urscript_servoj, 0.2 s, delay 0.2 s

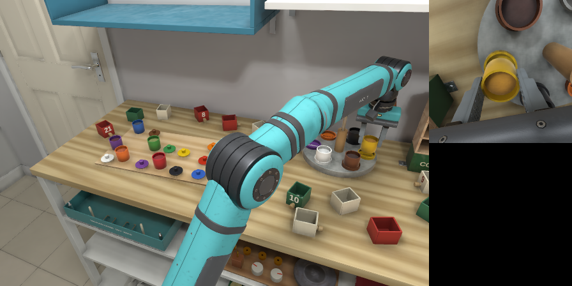R joints 47 29 62 0 89 -24, 664 -645 81, 0 0 -100, 39 92 1, 44. Camera -154 -244 641, 82 10 -57, 8 -100 -6
servoj([0.8199, 0.5103, 1.0826, 0.0059, 1.5456, -0.4163])
rq_move(154)

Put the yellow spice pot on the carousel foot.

servoj([0.8189, 0.5073, 1.1151, 0.0060, 1.5161, -0.4154])
rq_move(177)
